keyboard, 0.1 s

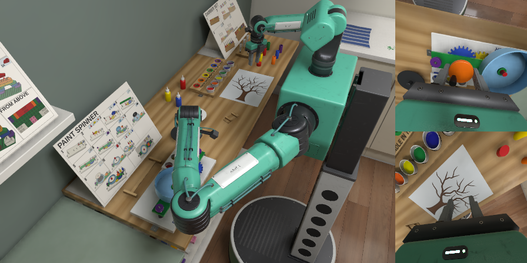R 294 928 1538, -1 100 0, 81 1 59, 38. L -31 946 870, 0 100 0, -44 0 -90, 56. Base. Camera 1050, 0 68 73, 100 0 0

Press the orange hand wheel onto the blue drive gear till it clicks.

L> a2 f3 w1 x10
